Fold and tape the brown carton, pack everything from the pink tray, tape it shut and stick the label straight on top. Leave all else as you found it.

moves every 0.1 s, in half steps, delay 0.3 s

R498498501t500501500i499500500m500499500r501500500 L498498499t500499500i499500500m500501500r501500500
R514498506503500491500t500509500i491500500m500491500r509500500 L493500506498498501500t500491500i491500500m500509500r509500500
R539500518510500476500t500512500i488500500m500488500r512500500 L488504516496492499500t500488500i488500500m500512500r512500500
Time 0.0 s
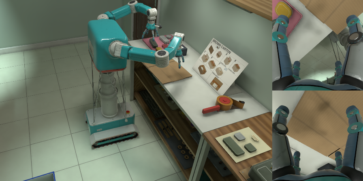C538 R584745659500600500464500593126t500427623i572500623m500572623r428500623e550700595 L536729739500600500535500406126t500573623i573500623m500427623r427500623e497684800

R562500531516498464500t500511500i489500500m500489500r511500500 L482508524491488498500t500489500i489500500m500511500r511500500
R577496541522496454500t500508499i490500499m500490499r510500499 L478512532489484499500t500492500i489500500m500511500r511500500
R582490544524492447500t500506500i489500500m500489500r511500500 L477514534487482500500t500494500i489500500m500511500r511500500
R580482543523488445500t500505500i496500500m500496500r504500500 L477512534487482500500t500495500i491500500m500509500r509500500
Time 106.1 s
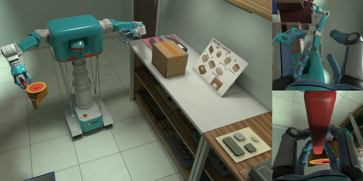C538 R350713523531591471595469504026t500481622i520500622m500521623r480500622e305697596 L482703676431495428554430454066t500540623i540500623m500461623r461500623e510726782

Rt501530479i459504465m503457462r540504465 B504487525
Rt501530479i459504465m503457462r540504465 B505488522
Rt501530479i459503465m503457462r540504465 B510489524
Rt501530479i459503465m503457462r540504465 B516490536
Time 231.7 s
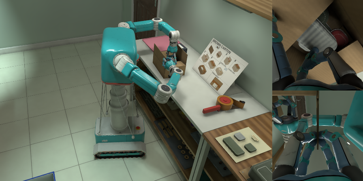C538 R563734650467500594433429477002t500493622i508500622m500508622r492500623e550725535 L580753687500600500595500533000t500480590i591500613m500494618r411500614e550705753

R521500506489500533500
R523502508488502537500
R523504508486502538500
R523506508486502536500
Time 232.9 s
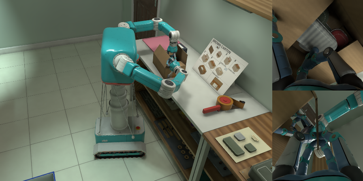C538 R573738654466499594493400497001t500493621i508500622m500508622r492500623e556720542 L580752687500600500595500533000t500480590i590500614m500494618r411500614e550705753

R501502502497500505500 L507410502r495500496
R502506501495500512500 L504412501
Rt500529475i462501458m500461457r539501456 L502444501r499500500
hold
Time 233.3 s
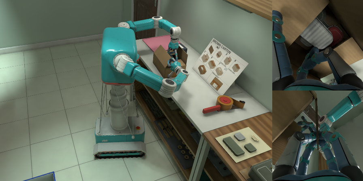C538 R574738654467499594495400497001t500493622i507500622m500508622r493500623e557720543 L581740687500600500595500533000t500480590i580500620m500495618r412500614e550696752

R500502500496502501500
L498498499
Ri462501459r539501456
Ri462501459r539501456
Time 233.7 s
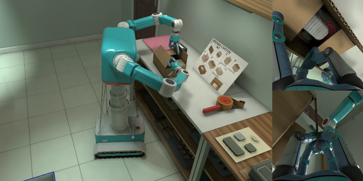C538 R575739654467499594500400499002t500493622i507500622m500508622r493500623e557720543 L582731688500600500595500533000t500480590i580500620m500495618r410500613e550692751

R498498501500500500500i462501459r539501456
Ri462501459r539501456
Ri462501459r539501456
Ri462502459r539501456
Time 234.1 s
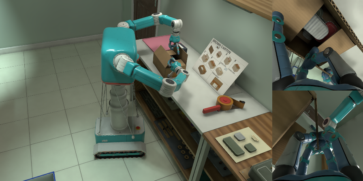C538 R575739654467499594500400499002t500493622i507500622m500508622r493500623e557720543 L582731687500600500595500533000t500480590i580500620m500495618r410500613e550692751

Ri462502459r539501456
Ri462502459r539502456
R501500502497502503500i462502459r539502456 L499492502
R501504502495502504500i462502459r539502456 L499484502
R504508505491502513500i462502459r539502456 L501472502e496476499
R508514506489500524500i462502459r539502456 L501464502e493462498
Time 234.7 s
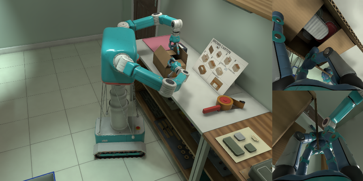C538 R575739654467499594500400499002t500493622i507500622m500508622r493500623e557720543 L582730688500600500595500533000t500480590i580500620m500495618r410500613e550692751

R510518505488500531500i462502459r539502456 L501470502e494472500
R510518505486500531500i462502459r539502456 Le496488501
R505514503490500522500i462502459r539502456
Ri462502459r539502456
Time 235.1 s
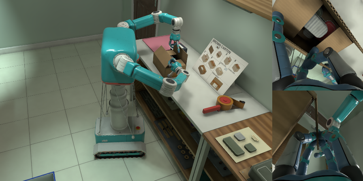C538 R576740655467499594512401504002t500493622i507500622m500508622r493500623e558720545 L582725688500600500595500533000t500480590i580500620m500495618r410500613e549686751

Ri462502459r539502456
Ri462502459r539502456
Ri462502459r539502456 Lt500500501i491500504m500506496r511500506
Ri462502459r539502456 L503498497500492500500t500522522i461500504m500474505r548500511
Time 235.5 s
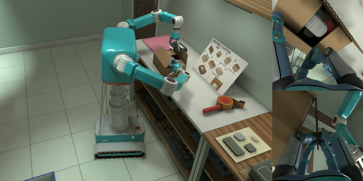C538 R578742655467499594524403508001t500493622i507500622m500508622r493500623e559720546 L582724688500600500595500533000t500480590i580500620m500495618r410500613e548686751

Ri462502459r539502456 L509496495500482500500t500552533i470500503m500457506r539500509
Ri462502459m500461456r539502455 L514496492499472498500t500564529i483500499m500457505r524500503
Ri462502459r539502455 L518496490499466498500t500549513
Ri462502459r539502455 L521496487500464500500t500528502
Ri462502459r539502455 L521496487500464500500
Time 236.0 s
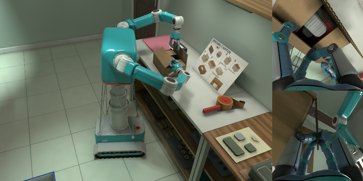C538 R578742655467499594525403508001t500493622i507500622m500508622r493500623e559720546 L584724687500600500591500541030t500512617i550500624m500468624r447500624e549686749

Ri462502459r539502455 L521496487500464500500i501500500
Ri462502459r539502455 L519496488500462500500
Rt500528475i462502459r539502455 L520496490500462500500
Ri462502459r539502455 L522496489500464500500
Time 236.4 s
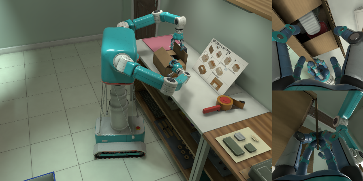C538 R578742655467499594525403508001t500493622i507500622m500508622r493500623e559720546 L589724684500600500577500564088t500551624i551500623m500449623r448500623e551685744

Ri462503459r539502455 L520504490500466500500
Ri462503459r539502455 L517516488499466498500
Ri462503459r539502455 L512528492499476498500e504508493
Ri462503459r539502455 L503534497
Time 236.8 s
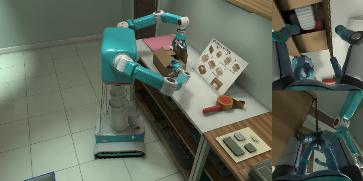C538 R578742655467499594525403508001t500493622i507500622m500508622r493500623e559719546 L593724682499600500556500583089t500551623i551500623m500449623r448500623e552685739

Ri462503459r539502455 L493524498
Ri462503459r539502455 L482510495500500500500
Ri462503459r539502456 L472502492
Ri463503459r539503455 L467500489
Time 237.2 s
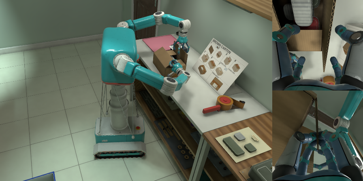C538 R578742655467499594525403508001t500493622i507500622m500508622r493500623e559720546 L596731681500600500544500590089t500551623i551500623m500449623r448500623e553687739

Ri463503459r539503455 L465504488
Rt500528476i462503459r539503456 L465508488
R498502501i462503459r538503456 L465510488r501500500
Ri462503459r538503456 L467516487t500497500
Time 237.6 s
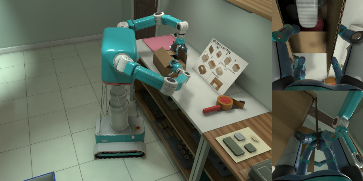C538 R577742655467499594525403508001t500493622i507500622m500508622r493500623e559720546 L590732679500600500543500590091t500553623i551500623m500449623r448500623e552688741

Ri462503459r539503456 L469518488t500496500
Ri462503459m499461456r539503456 L472520490r502500500
Ri462503459m499461456r539503456 L476522490t500495500
Ri462503459m499461456r539503456 L479522492
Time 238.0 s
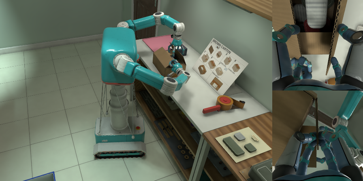C538 R577742655467499594525403508001t500493622i507500622m500508622r493500623e559720546 L584734677501600500543499590092t500554623i551500623m500449623r447500623e552689742

Ri463503459m499461456r539503456 L484522494t500495500
Ri463503459m499461456r539503456 L490520495r503500501
Ri462503459m499461456r539503456 L493516498t500495500
Ri462503459m499461456r539503456
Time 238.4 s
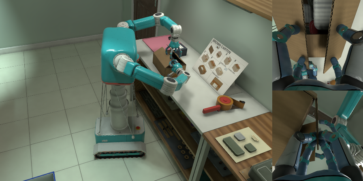C538 R577742655467499594525403508001t500493622i507500622m500508622r493500623e559720546 L580738675501600500543499590091t500553623i551500623m500449623r447500623e552691743

R498500501498500499500i462503459m499461456r539503456 L498510499
Ri462503459m499461456r539503456 L498510499
Ri462503459r539503455
Ri462503459r539503455 Lt500496501i499500500r503500500
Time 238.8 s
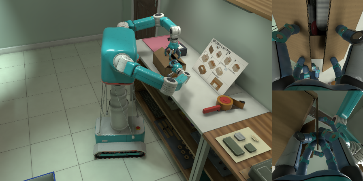C538 R578743655467500594525404509001t500493622i508500622m500508622r492500623e559719546 L579739675501600499543500590091t500552623i552500623m500448623r448500623e553691743

Rt500526479i464502464m499463461r537501461
Rt500513492i481502487m500479486r520502486
Rt500499500i501500500m500501500r499500500
Rt500498500i502500500m500502500r498500500 Li498500500
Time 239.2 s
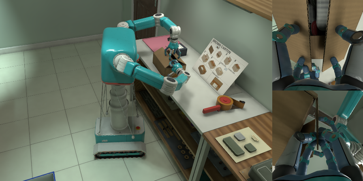C538 R578743655467500594525404509001t500493622i508500622m500508622r492500623e559719546 L579739675501600499543500590090t500552623i552500623m500448623r448500623e553691743

Rt500497500i503500500m500503500r497500500
Rt500497500i503500500m500503500r497500500 Lm500502500
Rt500490500i510500500m500510500r489500500
Rt500487500i513500500m500513500r486500500
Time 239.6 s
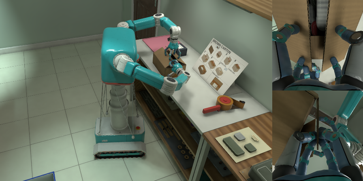C538 R578743655467501594525404509007t500490622i510500623m500510623r490500623e559719546 L579740675501600500543500590090t500551623i552500623m500448623r449500623e553691743

R498496501t500491500i510500500m500510500r491500500
Rt500495501i505500500m500505500 Lt500497500i498500501m500502501
Rt500496502i501500501m500501501 Lr502500501
R502500487t500496502
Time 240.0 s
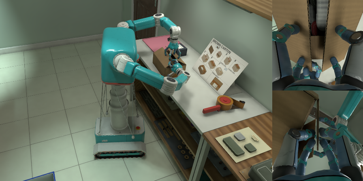C538 R577743655467501594525404509024t500482622i519500622m500519623r480500623e559719546 L579740675501600500543500590090t500551623i552500623m500448623r449500623e553691743

R509500468t500496502
R517496451t500499501
R518488442t500501500 Lm500502500
R519474444 L498516501t500498500i498500500e501502498
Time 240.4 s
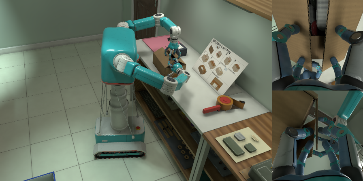C538 R578743653467501594525404510031t500477623i522500623m500522623r478500623e558718544 L579740675501600500543500590090t500551623i552500623m500448623r449500623e553691743

R515456454 L497528503r501500500
R513444461 L495536506m500502500
R512442465 L498538507
R512438465 L498536507t500501500
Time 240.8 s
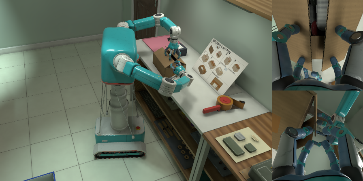C538 R582739642467501595525404509031t500478624i522500623m500522623r478500623e555714538 L579740675501600500543500590089t500550623i552500623m500449623r449500624e552691743

R510438465 L497534505i501500500
R510448470 L497528505t500502500m500499500
R508464479 L497522503t500502500i504500501
R503480489 L499516502t500502500i505500501r501500500
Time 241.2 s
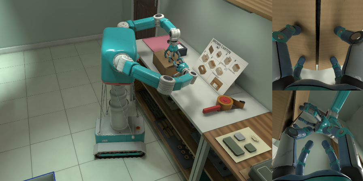C538 R585725633467501594525404509031t500478624i522500623m500522623r478500623e552706533 L579746676501600500544500590086t500549623i548500623m500450623r449500623e553694744

R501490496 Lt500502500i506500501m500498500
L499502502i506500501m500499500
L499490502i507500501
L499464502i507500501
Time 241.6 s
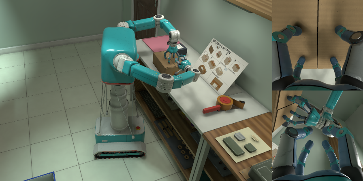C538 R586720629467501594525404509031t500478624i522500623m500522623r478500623e551704532 L578748676501600500544500590089t500551623i548500623m500449623r449500623e553695744

L497438503i506500500r500500501
L496424501
L498418501i499500499
L500428500i501500499e493460492
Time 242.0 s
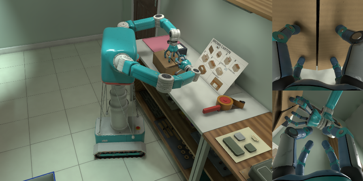C538 R586720629467501594525404509031t500478624i522500623m500522623r478500623e551704532 L578742676500600500543500590091t500552623i554500624m500448623r448500623e552691744

L500442500t500495500i496500500m500506500r505500500e494468493
R498498501 L498464501t500499500i499500500m500501500r500500499e496480495
Li497500500m500499500
L498496501t500502500
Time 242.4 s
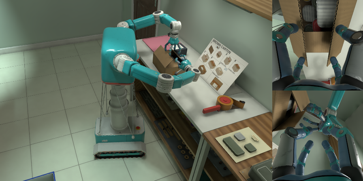C538 R586720630467501594525404509031t500478624i522500623m500522623r478500623e551704532 L578725676500600500543500590089t500551623i555500623m500449623r449500624e551683742

hold
Rt500499500i501500500m500501500r499500501 Lr499500500
R511504480491506497500t500491500i510500500m500510500r490500501
R530514453477512494500t500483500i518500500m500518500r482500500
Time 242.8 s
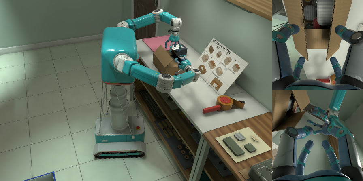C538 R586720630467501594525404509031t500478624i522500623m500522623r478500623e551704532 L578724676500600500543500590090t500551623i552500623m500448623r449500623e551682742

R547522427464516490500
R557526412454520487500
R563530406450524486500
R565532405450524486500
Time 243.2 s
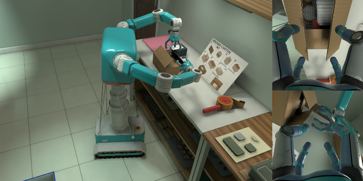C538 R593724620475517595522405523058t500464624i535500624m500535624r465500624e548699529 L578724676500600500543500590090t500551623i552500623m500448623r448500623e551682742

R565532403450522486500e492460502
R565532405448522487500
R565532405447524485500
R566534407449524484500
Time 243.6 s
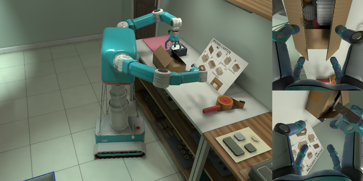C538 R610734596497557582519420557066t500461624i540500623m500540624r460500623e545690528 L578724676500600500543500590090t500551623i552500623m500448623r448500623e551682742

R565534405450524486500
R566534407448524487500
R564534408447524485500
R565534409449524484500
